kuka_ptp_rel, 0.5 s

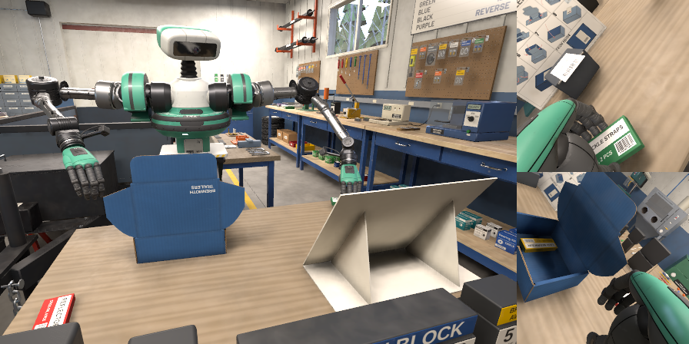R joints 33 97 -45 127 86 -28 0, 427 -279 967, 13 9 -99, 83 54 16, 39, tips 15 20 124, 21 74 125, 4 74 125, -13 74 122, -28 77 109. L joints 49 102 -86 90 151 -28 -78, 338 558 833, -1 1 -100, -93 38 1, 45, tips 16 -16 124, 21 -77 125, 4 -77 125, -12 -76 122, -28 -90 109. Torso joints 292. Base. Camera 1259 -1 1252, -93 22 -29, 23 97 0

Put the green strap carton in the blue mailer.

R: PTP_REL {A1 0.01, A2 -0.21, A3 0.10, A4 -0.02, A5 -0.28, A6 -0.23, A7 0.24}
L: PTP_REL {A1 -1.10, A2 7.73, A3 8.46, A4 5.79, A5 -6.52, A6 -5.51, A7 9.98}
L: GRIP(30.8)
